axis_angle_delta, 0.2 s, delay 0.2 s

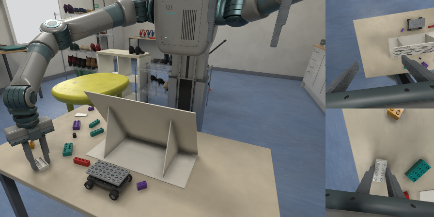R 711 -313 759, 0 0 -100, -96 28 0, 34. L 551 286 1215, 0 0 -100, 0 -100 0, 128. Base. Camera 1050 301 1249, -84 -34 -42, -39 92 3

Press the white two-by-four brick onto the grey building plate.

right position: -0.2 1.5 2.8; rotation: 0.00 0.12 0.99 0.8; gripper: 1.4
left position: 0.0 0.0 0.0; rotation: -0.58 0.81 -0.07 0.1
base: 0.0 0.0 0.0
